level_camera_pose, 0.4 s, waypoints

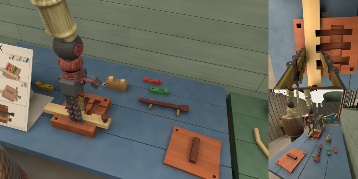R -164 582 516, 0 100 0, 27 0 96, 38. Camera 1450, 4 66 75, 100 -7 0
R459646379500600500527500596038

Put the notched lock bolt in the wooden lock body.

R459647379500600500527500596026
